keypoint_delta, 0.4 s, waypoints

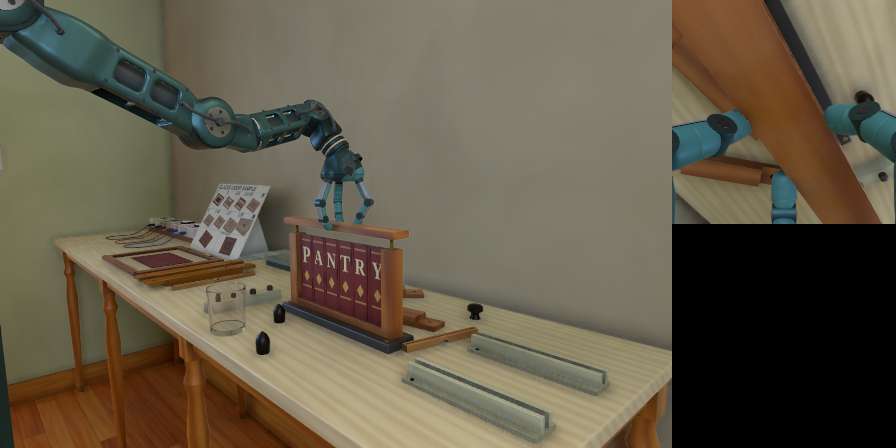R 12 128 1020, -1 100 -2, -94 0 35, 52, tips 0 -32 152, 33 19 152, -28 16 151. Base. Camera 364, 0 13 99, 100 2 0

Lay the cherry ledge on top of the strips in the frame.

R499502500486499506514499496t500506498i487492496m509499497 B500500500
